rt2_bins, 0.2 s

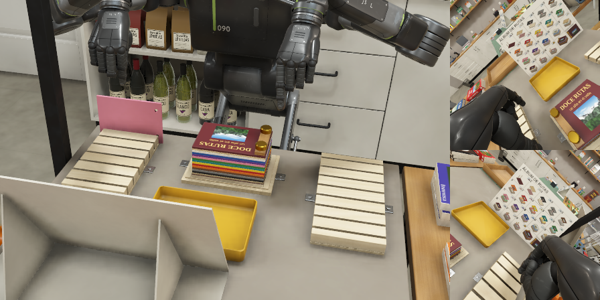R 562 -146 1016, 0 0 -100, 98 20 -1, 0, tips 21 44 80, 17 48 125, 6 44 74, -10 40 66, -22 38 59. L 509 191 1010, 0 0 -100, -100 9 0, 51, tips 15 -1 126, 15 -91 127, 6 -44 73, -10 -40 65, -22 -39 59. Camera 1547 304 1531, -82 -19 -54, -24 97 2

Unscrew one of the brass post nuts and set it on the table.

0 128 128 128 128 128 128 255 128 128 128 128 128 128 128 128 128 128 128 128 128 128 128 110 114 108 128 128 114 131 128 121 127 128 136 124 128 127 128 128 128 128 128 128 128
